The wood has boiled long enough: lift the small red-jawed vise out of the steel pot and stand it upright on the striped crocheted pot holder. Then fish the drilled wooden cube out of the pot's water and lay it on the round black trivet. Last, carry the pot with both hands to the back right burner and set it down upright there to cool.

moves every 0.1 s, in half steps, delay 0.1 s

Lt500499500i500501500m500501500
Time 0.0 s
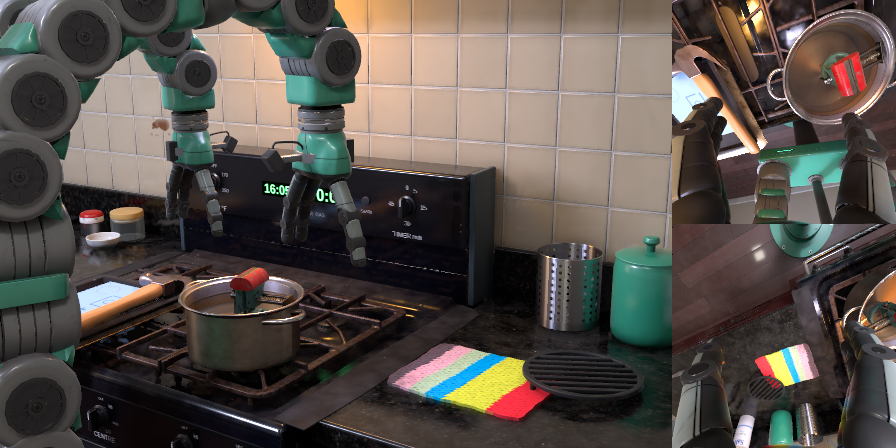C514 R496573520500600500443500582126t500425646i512574647m488574647e446496483 L442582595500600500557500418126t500575645i512426647m488426647e389503561

R496502511500498500500t500506500i500494500m500494500 L489504509494496492500t500494500i500506500m500506500
R487504525500494500500t500512500i500489500m500489500 L475510520485488481500t500488500i500512500m500512500
R476506547500486500500i500489500m500489500 L457514533475480468500t500488500i500512500m500512500
R466510564500482500500t500510499i500490499m500490499 L449518542469474461500t500490500i500511500m500511500
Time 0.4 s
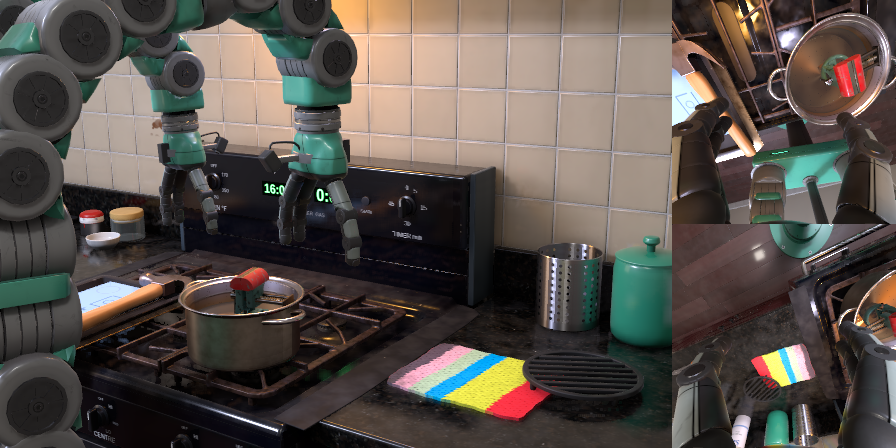C514 R494574524500600500440500580115t500433646i512565647m488565647e445496484 L439584597509599494561490422115t500567646i512435647m488435647e384503565

R459512580500478500500t500507500i500489500m500489500 L443524544464472457500t500493500i500511500m500511500
R453514590500476500500t500506500i500489500m500489500 L444528546461472457500t500495500i500511500m500511500
R450514595502474499500t500505500i500488500m500488500 L451538541458474459500t500495500i500511500m500511500
R448514596502472499500t500506500i500489500m500489500 L460546536457476460500t500494500i500511500m500511500
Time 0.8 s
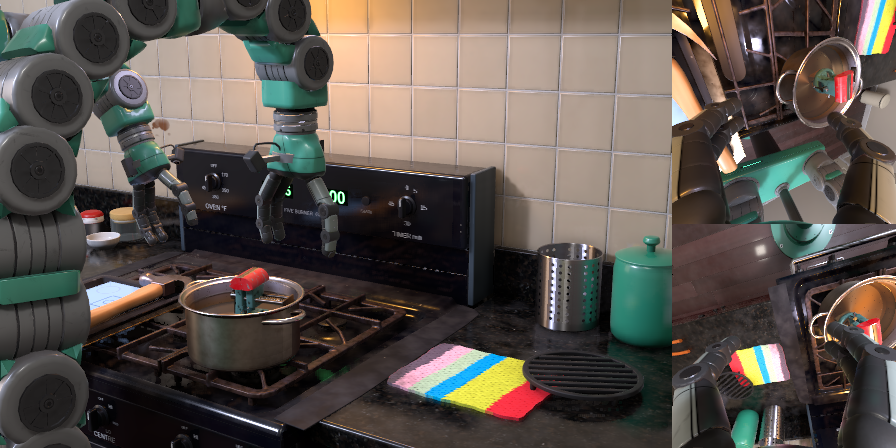C514 R486577540500600499428500570094t500442646i512553647m488553647e443498494 L428589606541588474566452442093t500558646i512448647m488448647e356508584

R450516595500472500500t500507500i500489500m500489500 L479550522465482469500t500493500i500511500m500511500
R450520595501474502500t500508500i500490500m500490500 L499544506478488482500t500492500i500511500m500511500
R451522594501474502500t500509500i500495500m500495500 L509530495t500491500i500512500m500512500
R451522594503474500500t500509500i500496500m500496500 L508516497497498500500t500491500i500512500m500512500
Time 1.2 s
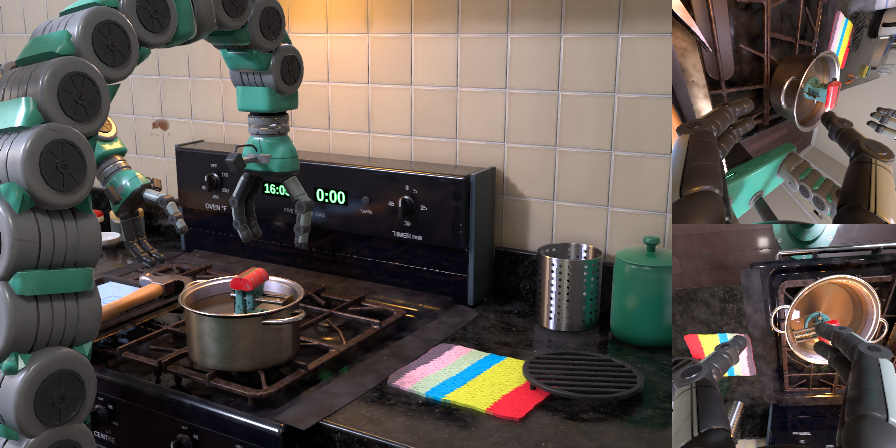C514 R475580560500600499416500555073t500450646i512541647m488541647e440501507 L426597609560571462560430462072t500550646i512460647m488460647e337525599

R453530587502474499500t500509500 L502504499500500500500t500491500i500512500m500512500
R459538575500476500500t500501500i500495500m500495500 L500500500t500491500i500512500m500512500
R471540550501484502500t500511498i500488498m500488498 Lt500490500i500513500m500513500
R487540525503492500500t500501500i500499500m500499500 Lt500488500i500506500m500506500
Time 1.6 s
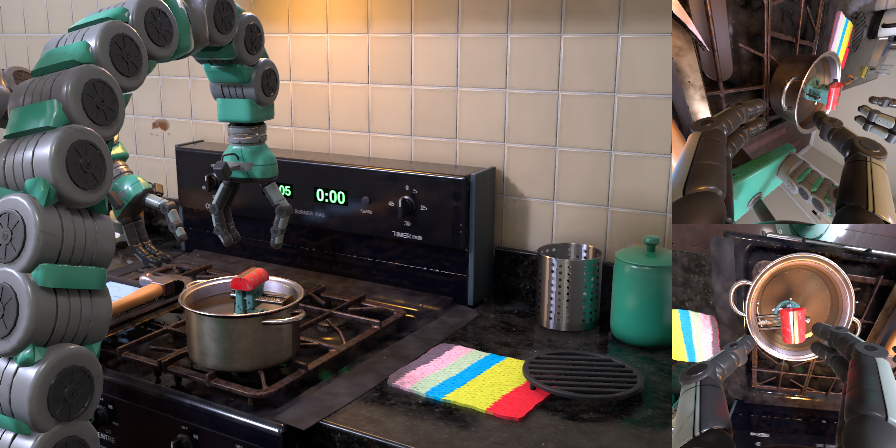C514 R466586577500600499408501539062t500458646i512537647m488537647e438506520 L426599609560571462560429462048t500539646i512474647m488474647e337526600

R495530506t500502500i500503500m500503500 Lt500487500i500506500m500506500
R500514500 Lt500487500
Lt500496499i500505499m500505499
Lt500488495i500511496m500511496
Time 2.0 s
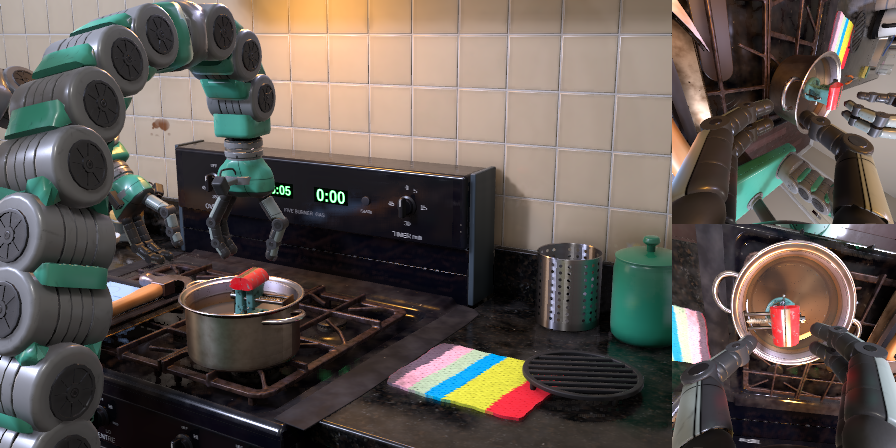C514 R465591578500600500407500537059t500461646i512537647m488537647e437509523 L426599609560571462560429462026t500524646i512481647m488481647e337526600

Lt500498499i500500499m500500499
R500512500 Lt500492498i500503499m500503499
R499532498 Lt500502502i500494502m500494502
R499546498e493516511 Lt500501501i500499501m500499501
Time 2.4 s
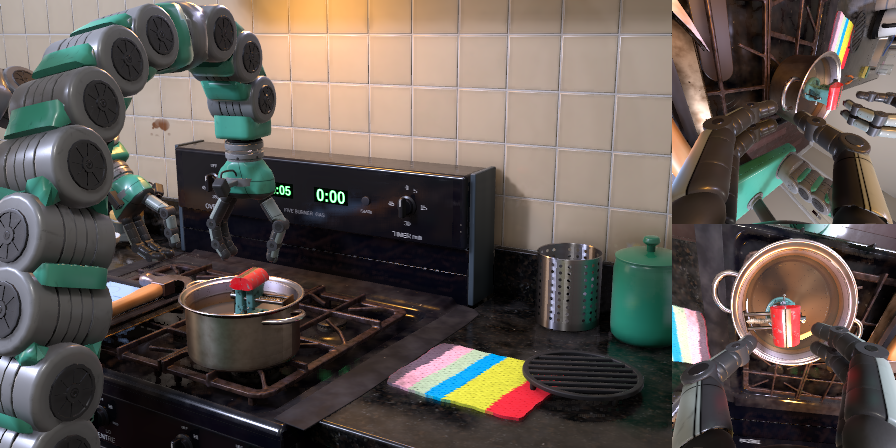C514 R465593578500600500407500538060t500461646i512538647m488538647e437509523 L426599609560571462560429462015t500518644i512485645m488485645e337526600

R500550497t500501500i500499500m500499500 Li500496501m500496501
R500544497t500505500i500495500m500495500 Lt500500501
R499538498
R497524500t500505500i500495500m500495500
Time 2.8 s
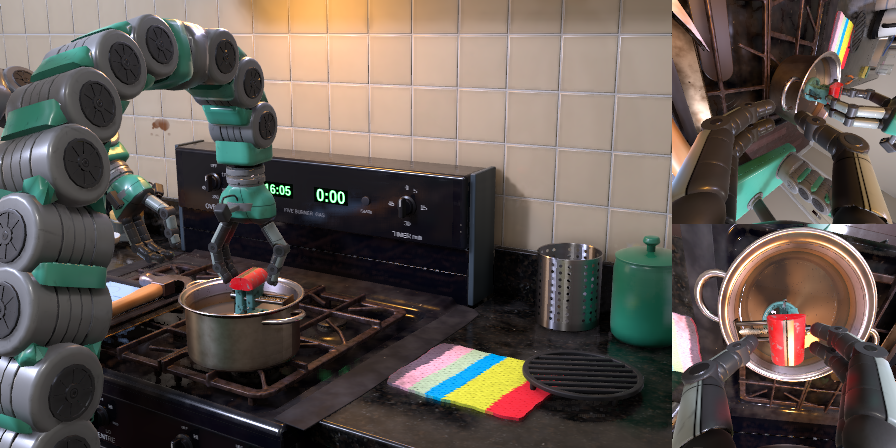C514 R465602578500600500407500538055t500463646i512535647m488535647e436512525 L426599609560571462560429462021t500520645i512482646m488482646e337526600

Rt500505500i500495500m500495500
Rt500505500i500495500m500495500
Rt500505500i500495500m500495500
Rt500505500i500495500m500495500
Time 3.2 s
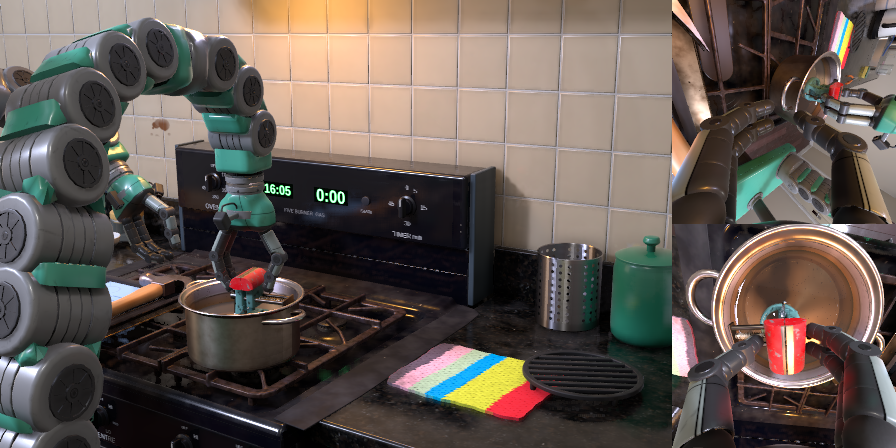C514 R465605578500600500407500538045t500468646i512531647m488531647e436513525 L426599609560571462560429462021t500519646i512481646m488481646e337526600

Rt500505500i500495500m500495500
Rt500505500i500495500m500495500
Rt500502500i500499500m500499500
Rt500514495i500490497m500490497
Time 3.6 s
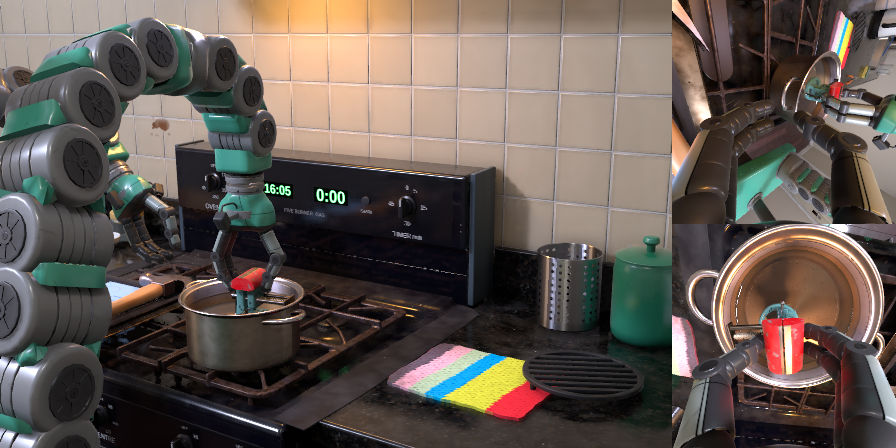C514 R465605578500600500407500538037t500472646i512527647m488527647e436513525 L426599609560571462560429462021t500519646i512481646m488481646e337526600

R500494500t500525490i500481494m500481494
R500482500t500531486i500476491m500476491
R500464500
R501448502t500530486i500475491m500475491
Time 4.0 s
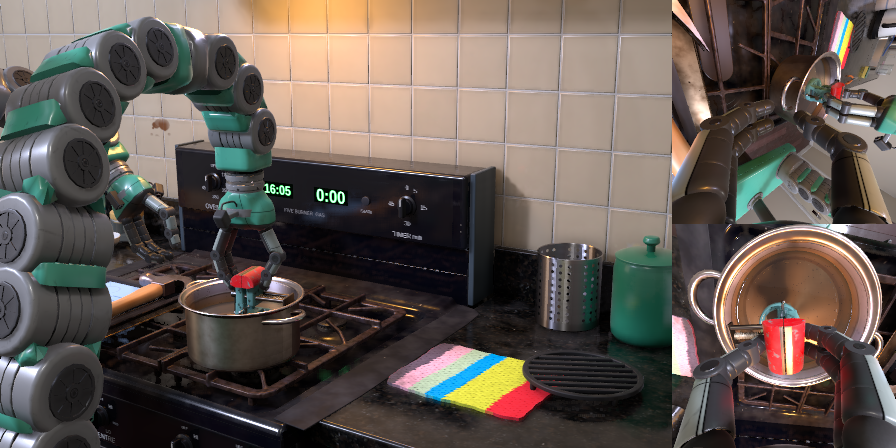C514 R465604578500600500407500538034t500475645i512525646m488526646e436513525 L426599609560571462560429462021t500519646i512481646m488481646e337526600

R500430500
R500424500
R500432500
R500448500
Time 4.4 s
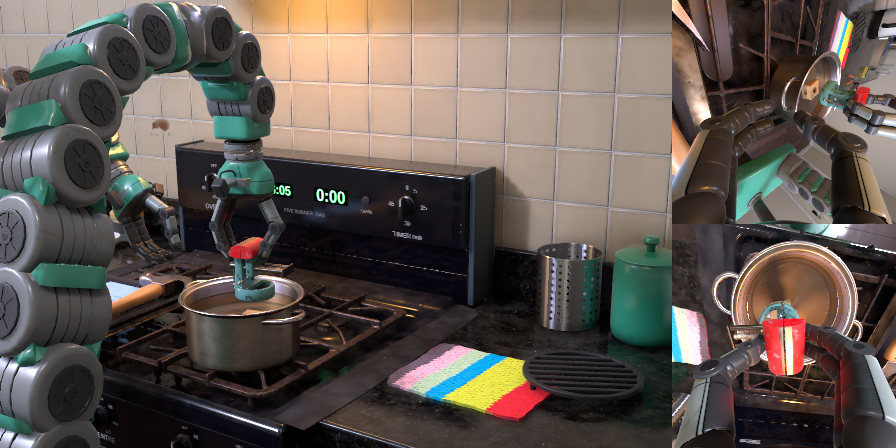C514 R465590578500600500407500538033t500475645i512525646m488525646e436509523 L426599609560571462560429462021t500519646i512481646m488481646e337526600

R500468500
R500484500
hold
R500494500
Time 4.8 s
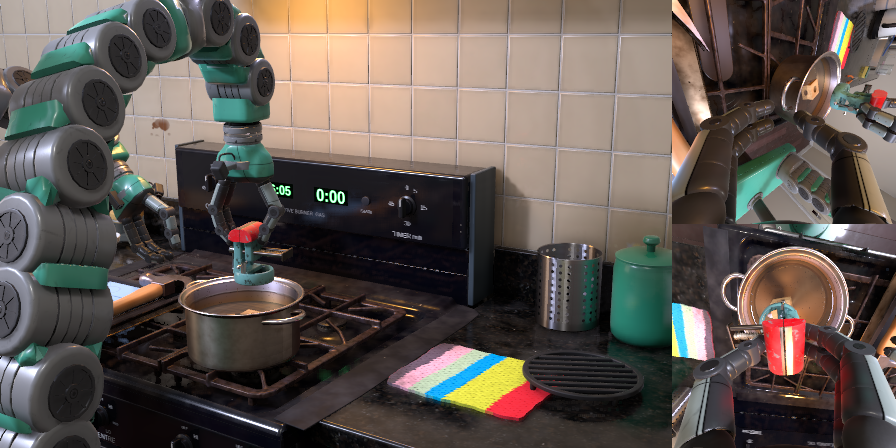C514 R465585578500600500407500538033t500475645i512525646m488525646e437507522 L426599609560571462560429462021t500519646i512481646m488481646e337526600

hold
hold
hold
hold
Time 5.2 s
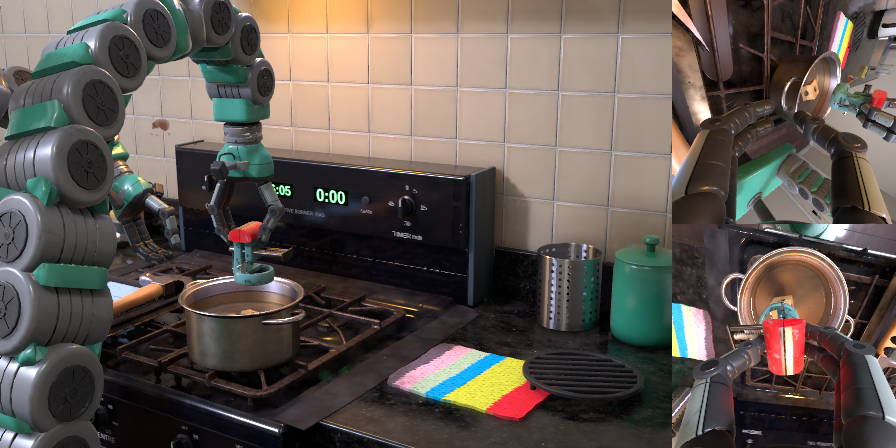C514 R465585578500600500407500538033t500475645i512525646m488525646e437507522 L426599609560571462560429462021t500519646i512481646m488481646e337526600

hold
hold
hold
hold
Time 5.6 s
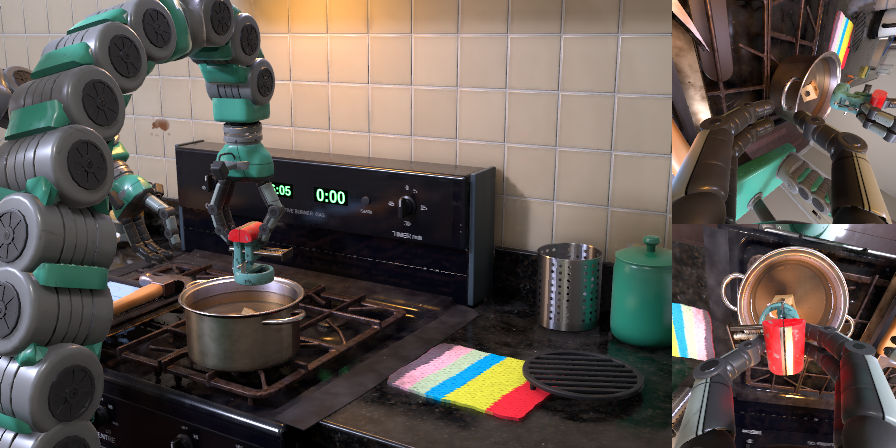C514 R465585578500600500407500538033t500475645i512525646m488525646e437507522 L426599609560571462560429462021t500519646i512481646m488481646e337526600

hold
hold
hold
hold
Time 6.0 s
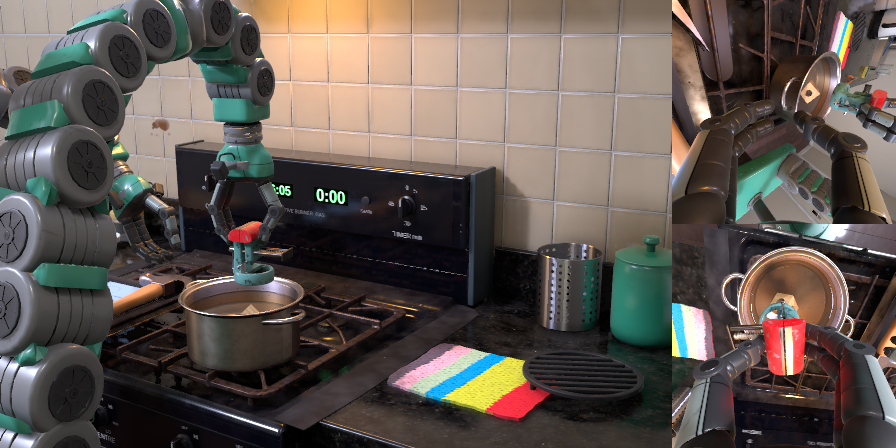C514 R465585578500600500407500538033t500475645i512525646m488525646e437507522 L426599609560571462560429462021t500519646i512481646m488481646e337526600

hold
hold
hold
hold
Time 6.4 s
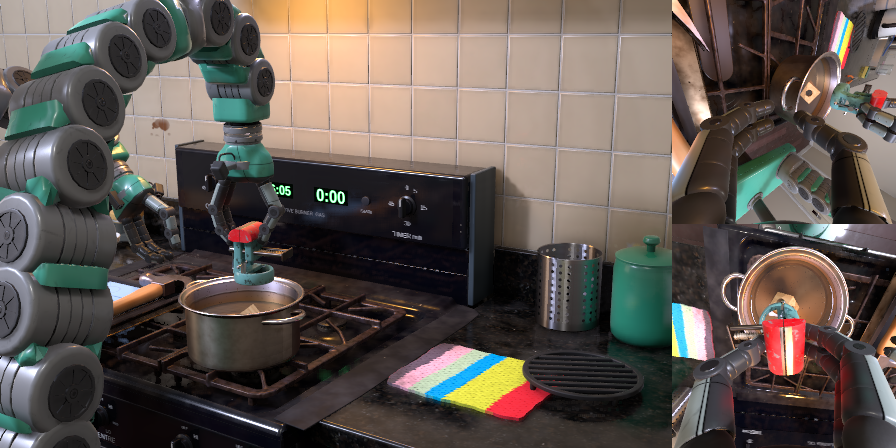C514 R465585578500600500407500538033t500475645i512525646m488525646e437507522 L426599609560571462560429462021t500519646i512481646m488481646e337526600

hold
hold
R518494497
R538492493
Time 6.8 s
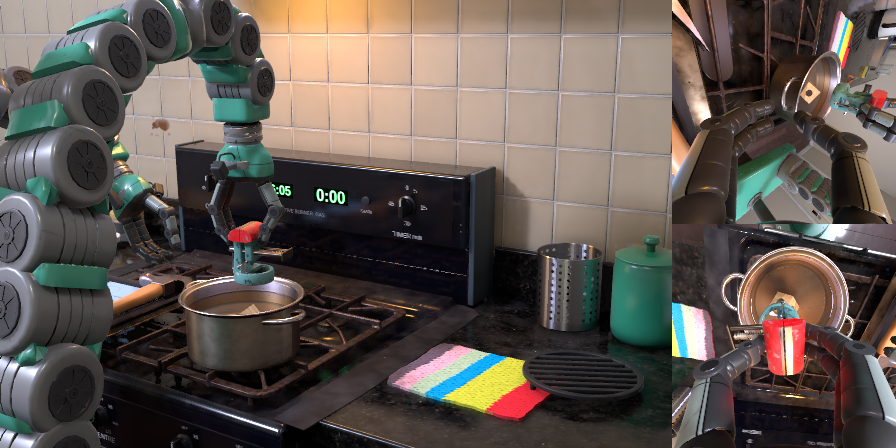C514 R465585578500600500407500538033t500475645i512525646m488525646e437507522 L426599609560571462560429462021t500519646i512481646m488481646e337526600

R565492490
R583492486
R596494484
R604492480
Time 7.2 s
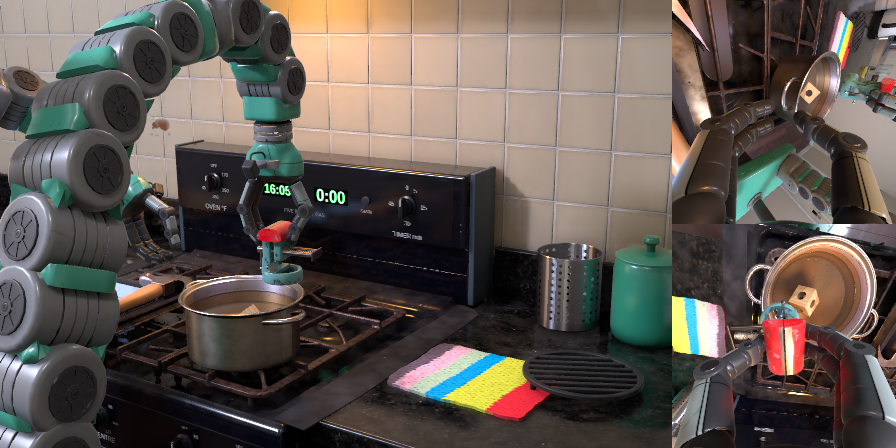C514 R479585576500600500407500538033t500475645i512525646m488525646e445507522 L426599609560571462560429462021t500519646i512481646m488481646e337526600

R608492479
R609494481
R608498479
R606500481
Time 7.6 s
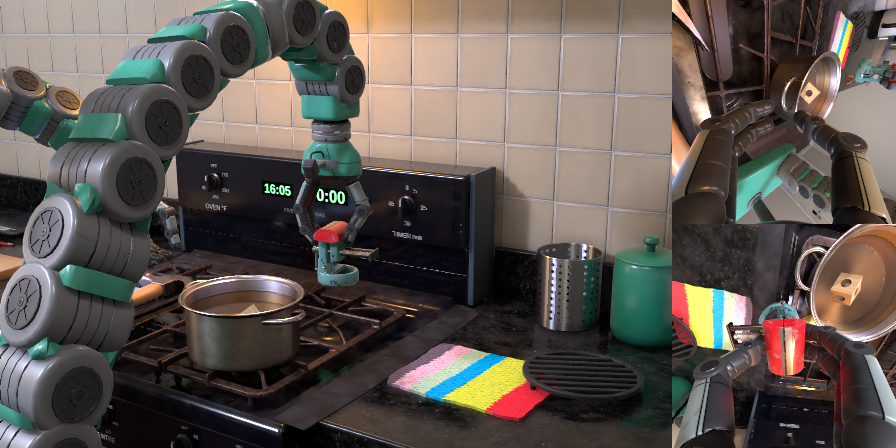C514 R501585572500600500407500538033t500475645i512525646m488525646e461510522 L426599609560571462560429462021t500519646i512481646m488481646e337526600

R608504482
R608512482
R606514481
R602528482
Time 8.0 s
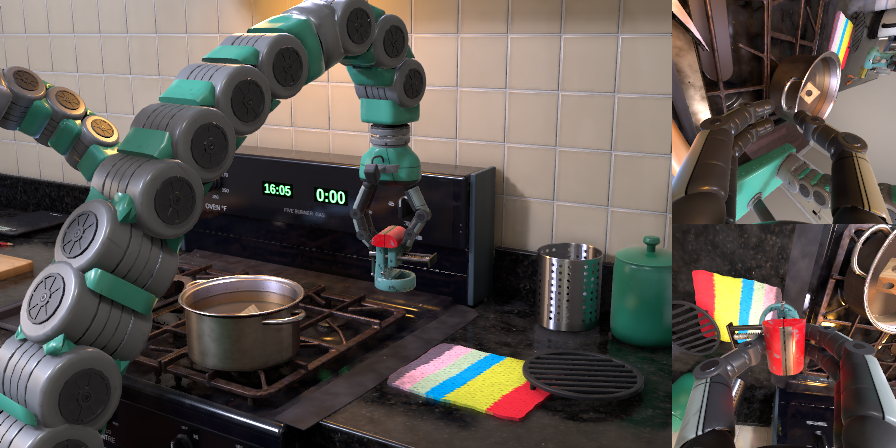C514 R521586568500600500407500538033t500475645i512525646m488525646e478516522 L426599609560571462560429462021t500519646i512481646m488481646e337526600

R593542483
R580564486
R558580490
R535592496
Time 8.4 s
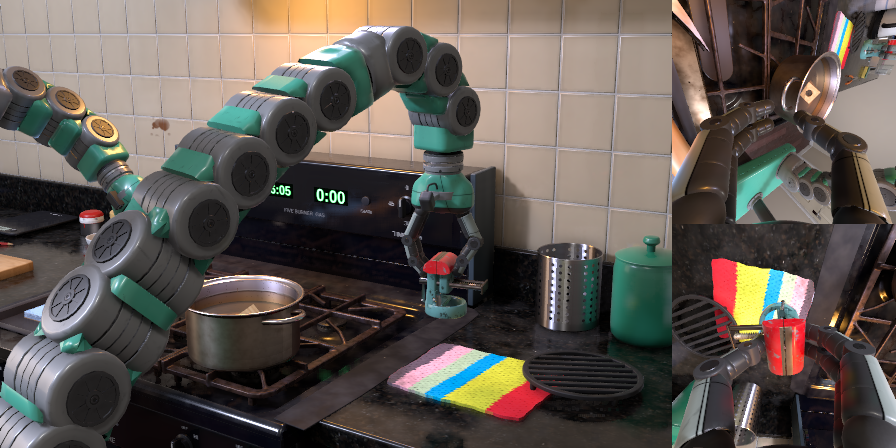C514 R542598565500600500407500538033t500475645i512525646m488525646e493526524 L426599609560571462560429462021t500519646i512481646m488481646e337526600

R513592497
R504582499
R498558501
R496542501
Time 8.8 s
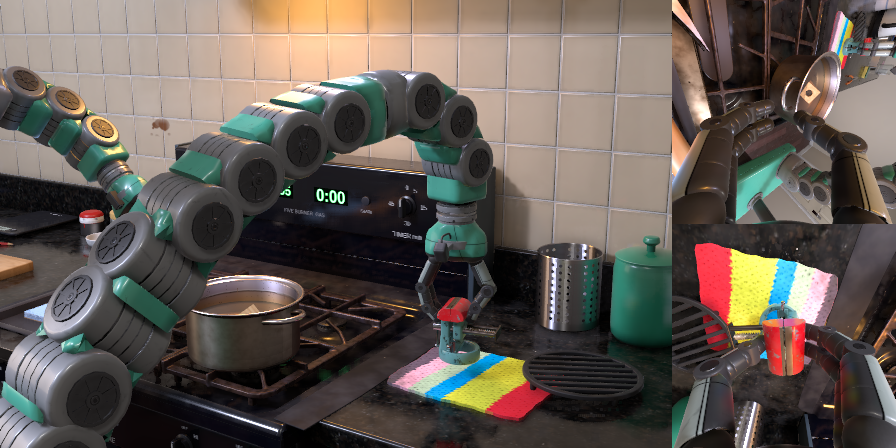C514 R545617564500600500407500538033t500475645i512525646m488525646e497533524 L426599609560571462560429462021t500519646i512481646m488481646e337526600

R498522501
R497516500
R499508498
Rt500529488m500475491
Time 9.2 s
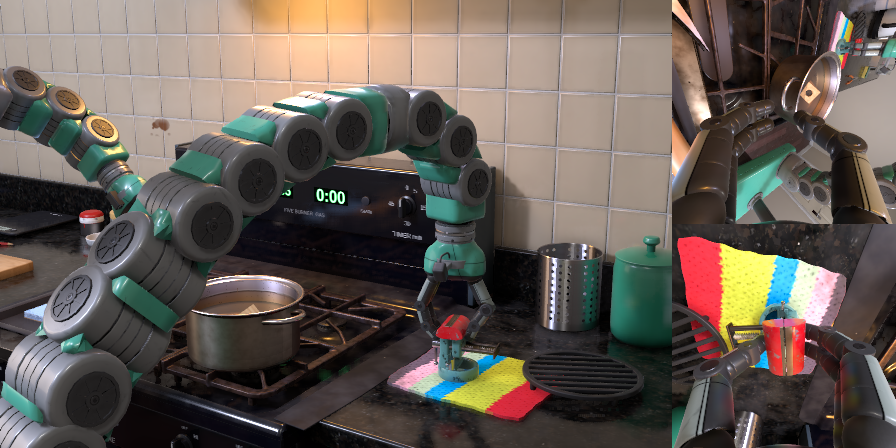C514 R545622564500600500407500538032t500476645i512525646m488525646e498536525 L426599609560571462560429462021t500519646i512481646m488481646e337526600

hold
hold
hold
R500504500t500515495i500487496m500487496
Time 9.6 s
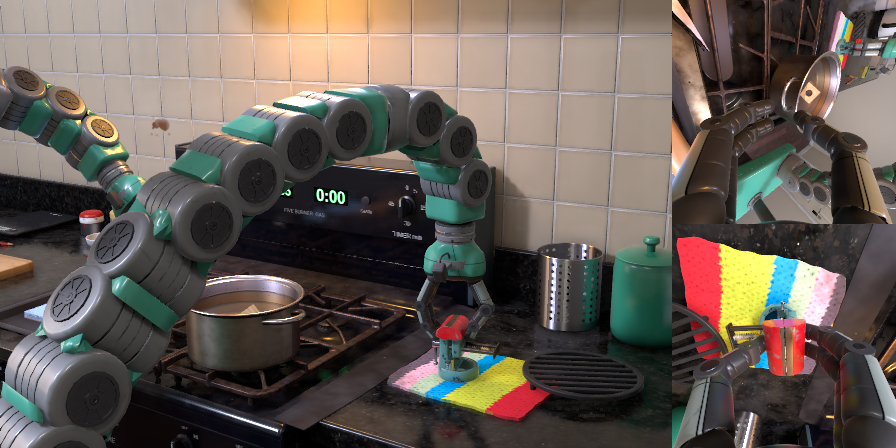C514 R545622564500600500407500538032t500476645i512525646m488525646e498536525 L426599609560571462560429462021t500519646i512481646m488481646e337526600

Rt500500499i500499500m500500501
Rt500499500i500501500m500501500
R500502500t500499500i500502500m500502500
Rt500499500i500502500m500502500
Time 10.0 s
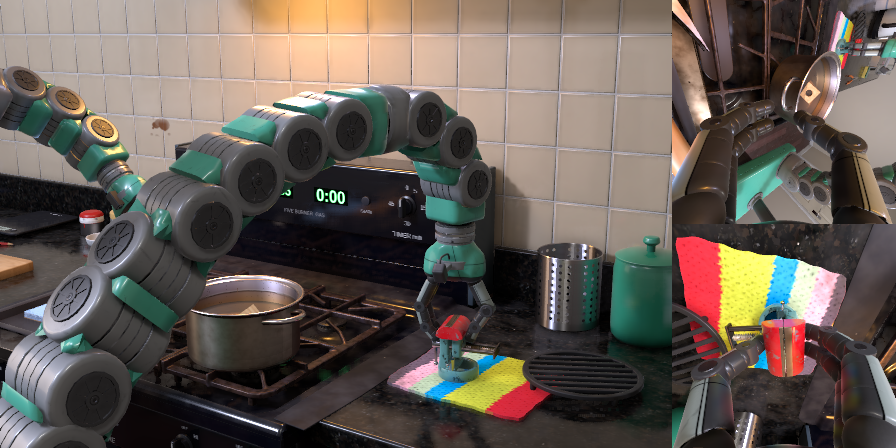C514 R545622564500600500407500538035t500474645i512526646m488526647e498536525 L426599609560571462560429462021t500519646i512481646m488481646e337526600

Rt500498500i500503500m500503500
Rt500490500i500508500m500508500
Rt500489500i500509500m500509500
hold
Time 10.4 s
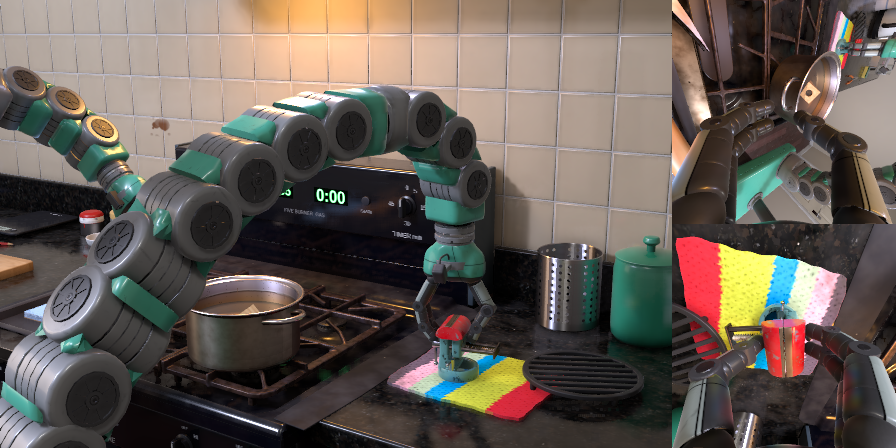C514 R545622564500600500407500538046t500468645i512531646m488531647e498536525 L426599609560571462560429462021t500519646i512481646m488481646e337526600

hold
hold
Rt500500501
hold
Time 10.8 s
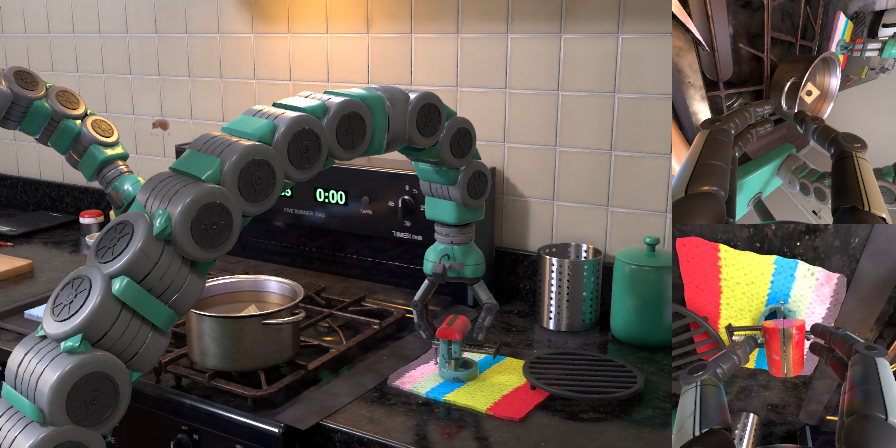C514 R545622564500600500407500538057t500462645i512536646m488536647e498536525 L426599609560571462560429462021t500519646i512481646m488481646e337526600

hold
R500482500
R500460500
R496434501
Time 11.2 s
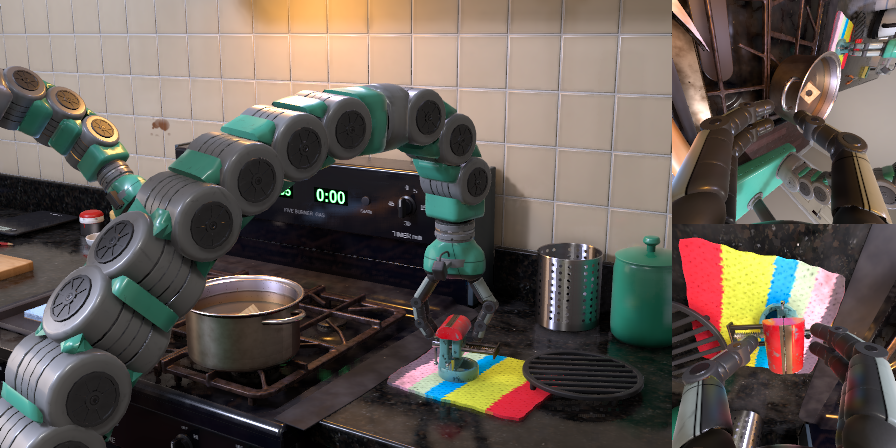C514 R545620564501600500407500538057t500462646i512536646m488536647e497535525 L426599609560571462560429462021t500519646i512481646m488481646e337526600

R488420501498506501500t500497500i500503500m500503500
R474416505500528500500t500492500i500508500m500508500
R452426507500552500500t500492500i500508500m500508500
R435444510500564500500
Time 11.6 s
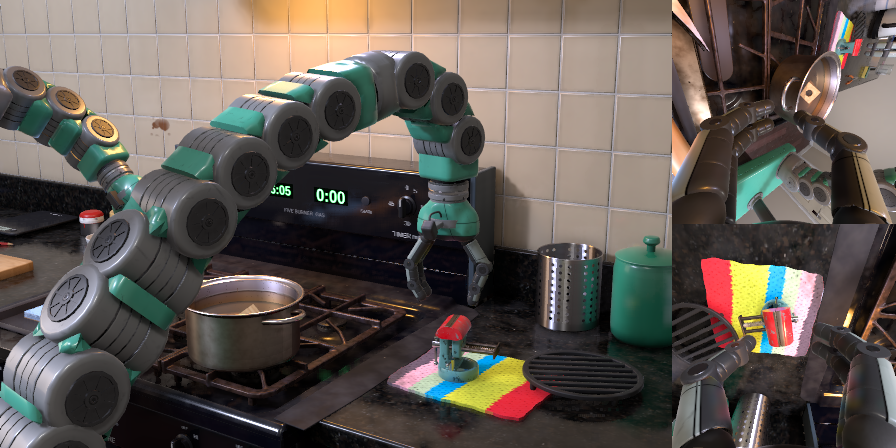C514 R541605565501600500413500549066t500458646i512541646m488541647e494529524 L426599609560571462560429462021t500519646i512481646m488481646e337526600

R420458511500568503500
R411476513500570503500
R410484514501570502500
R410490514500570500500
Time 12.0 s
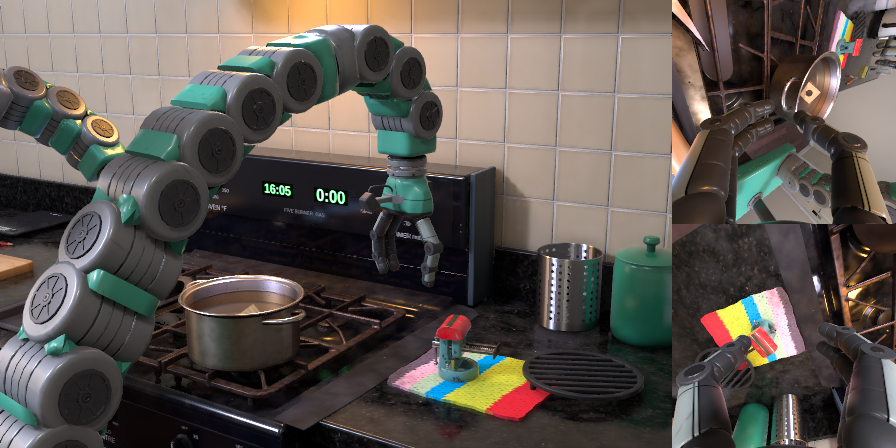C514 R525597567501600500446500584073t500454646i512544646m488544647e482521523 L426599609560571462560429462021t500519646i512481646m488481646e337526600

R408494516500570503500
R407492514500570503500
R409494513500570503500
R410494514500570500500
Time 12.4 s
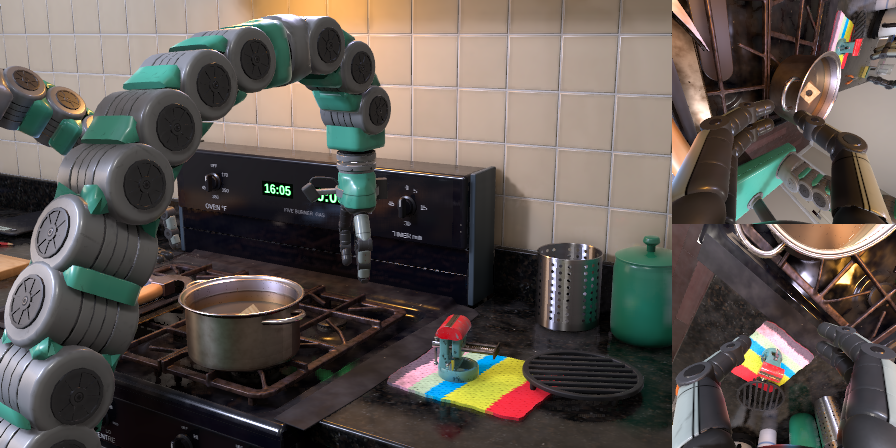C514 R506596570500600500492500600073t500454646i512544646m488545647e468515522 L426599609560571462560429462021t500519646i512481646m488481646e337526600

R410492514500570500500
R408494516501570502500
R411496516501570502500
R410500514501570502500
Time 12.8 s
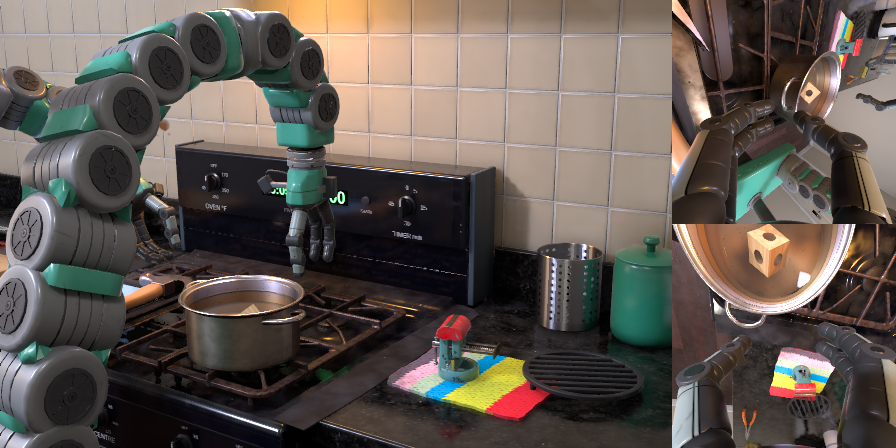C514 R487594573501600500540499592073t500454646i512544646m488545647e452511523 L426599609560571462560430462021t500519646i512481646m488481646e337526600

R411508513500568503500e425502510
R416522512500568503500
R430536511500562503500
R452540507501542502500
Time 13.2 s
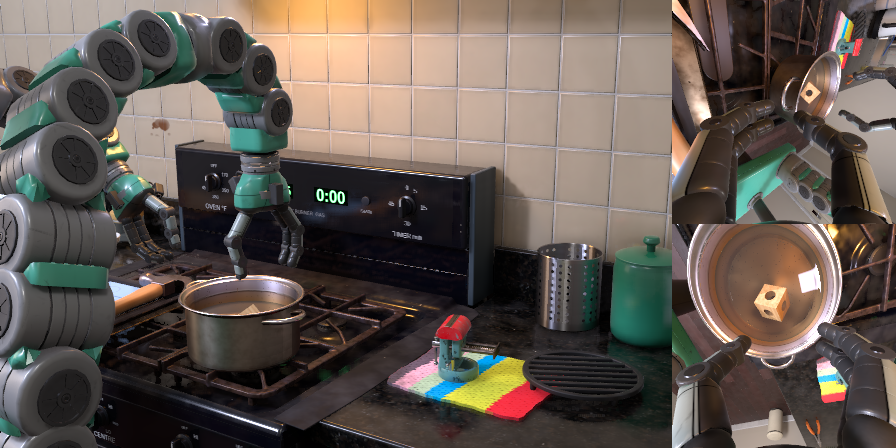C514 R469597576501600500578500563073t500454646i512544646m488545647e436512524 L426599609560571462560430462021t500519646i512481646m488481646e337526600

R472538504500522500500
R488522501500508500500
R497508502
hold
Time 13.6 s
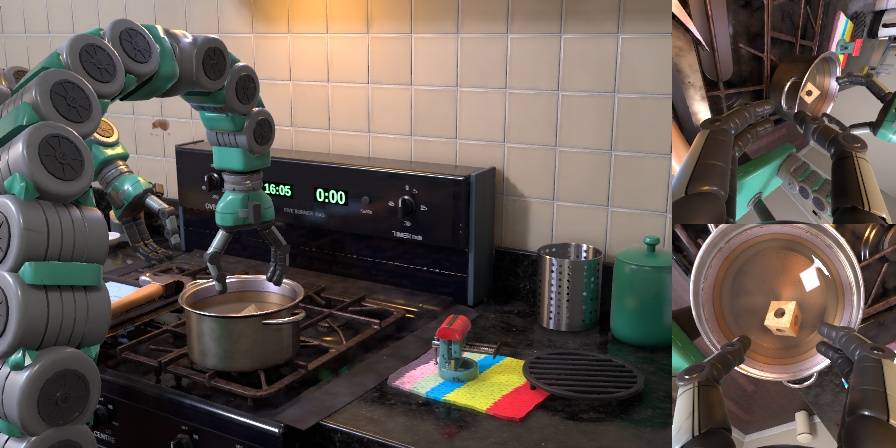C514 R464603576500600500587500550073t500454646i512544646m488545647e430515526 L426599609560571462560429462021t500519646i512481646m488481646e337526600

hold
R500514500
R500532500
R498550501500498500500
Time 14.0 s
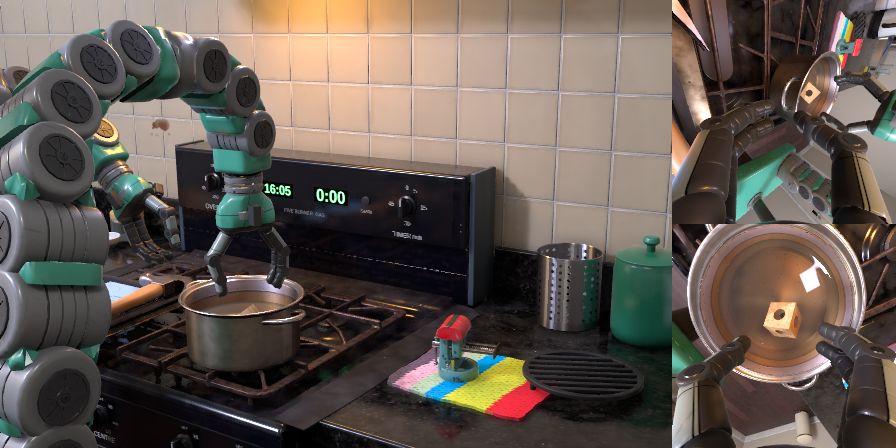C514 R464604576500600500587500550073t500454646i512544646m488545647e430515527 L426599609560571462560429462021t500519646i512481646m488481646e337526600

R500556503
R500554503
R500544500t500502500i500497500m500497500
R501534502t500505500i500495500m500495500
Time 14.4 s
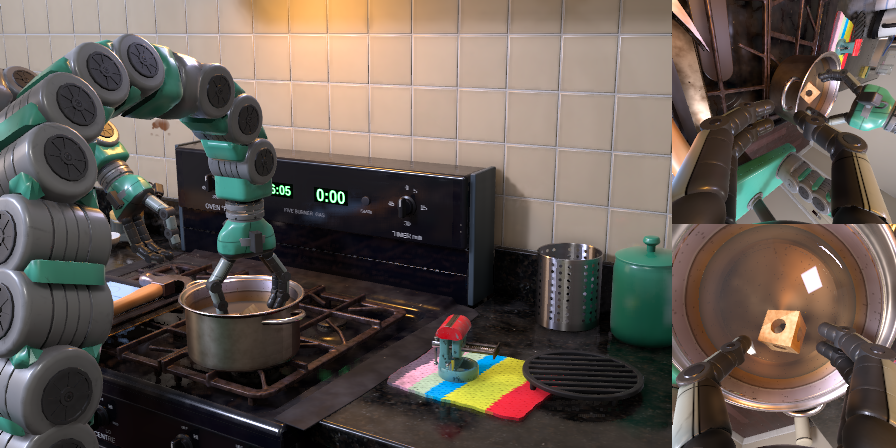C514 R464616577500600500586500551073t500454646i512544646m488545647e431519530 L426599609560571462560429462021t500519646i512481646m488481646e337526600

R501528502m500495500
R500520500t500505500i500495500m500495500
R499508498t500505500i500495500m500495500
Rt500505500i500495500m500495500
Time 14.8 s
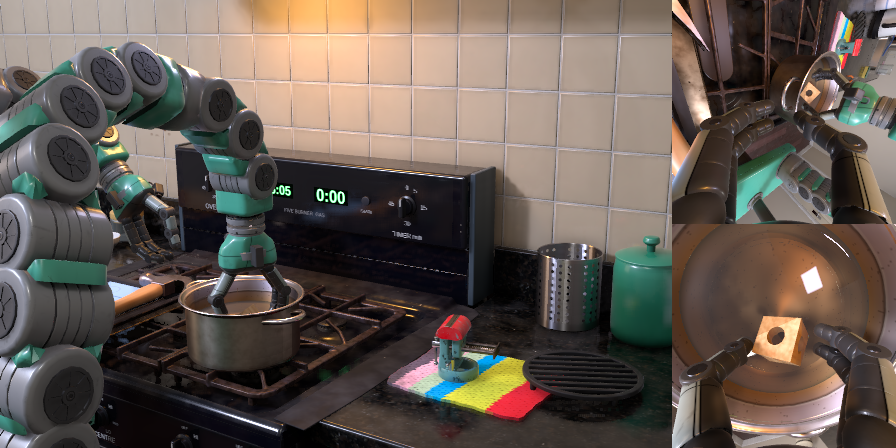C514 R464621577500600500586500551063t500459646i512539646m488539647e431522531 L426599609560571462560429462021t500519646i512481646m488481646e337526600

Rt500505500i500495500m500495500
Rt500505500i500495500m500495500
Rt500505500i500495500m500495500
Rt500505500i500495500m500495500
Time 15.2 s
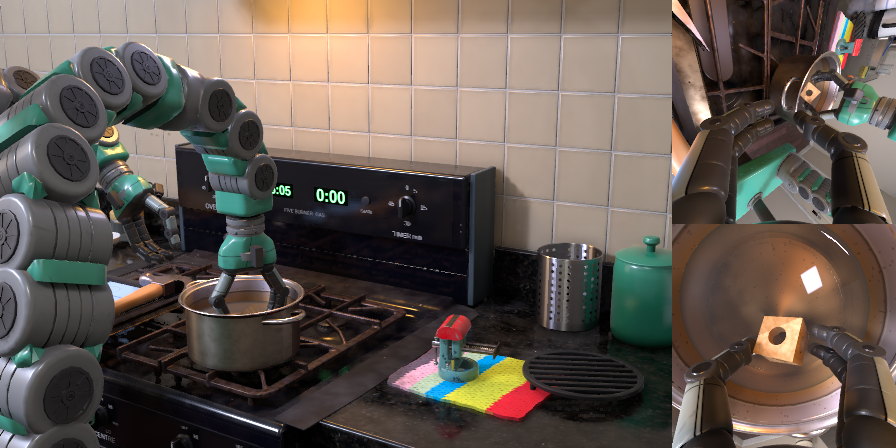C514 R464621577500600500586500551053t500465646i512534646m488534647e431522531 L426599609560571462560429462021t500519646i512481646m488481646e337526600

Rt500506500i500495500m500495500
Rt500506500i500495500m500495500
Rt500506500i500495500m500495500
Rt500506500i500495500m500495500
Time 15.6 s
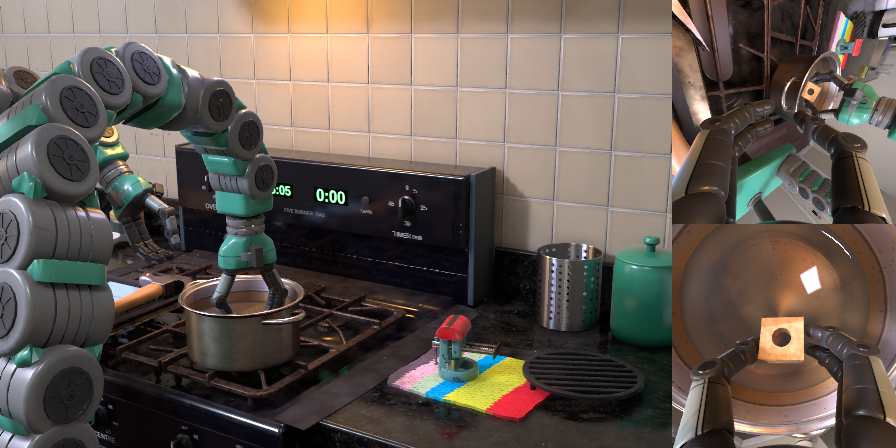C514 R464621577500600500586500551039t500472646i512528646m488528647e431522531 L426599609560571462560429462021t500519646i512481646m488481646e337526600

Rt500506500i500495500m500495500
R500498500t500502499i500500501m500499500
R500482500t500508498i500495499m500495499
R500464500t500514495i500490497m500490497
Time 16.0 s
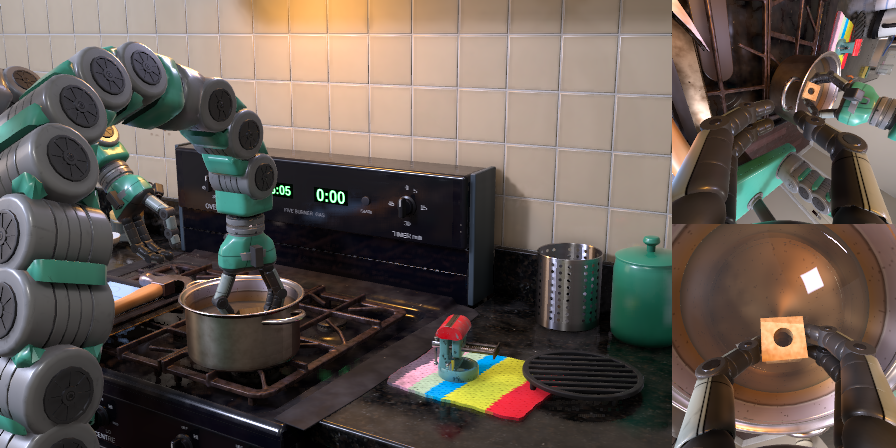C514 R464621577500600500586500551035t500475646i512527647m488526647e431522531 L426599609560571462560429462021t500519646i512481646m488481646e337526600

R500446500t500517494i500486496m500486496
R500434503
R500420503
R500416500
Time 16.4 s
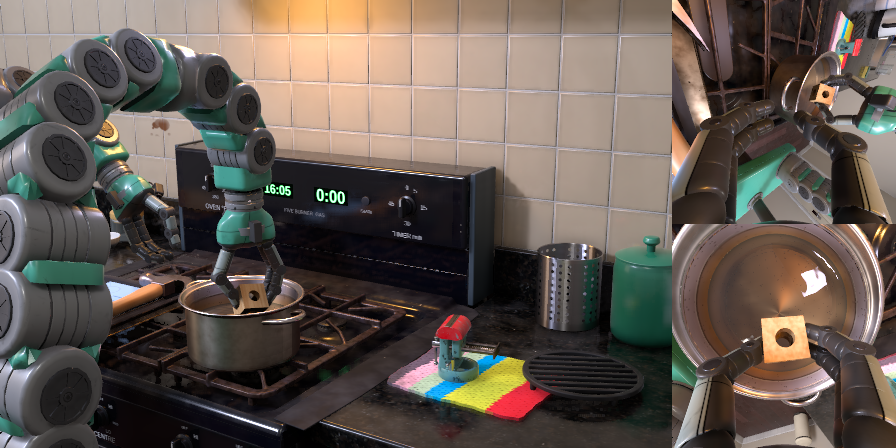C514 R464609577500600500586500551030t500479644i512526647m488526647e431518528 L426599609560571462560429462021t500519646i512481646m488481646e337526600

R500428500
R500446500
R502472499
R500490500
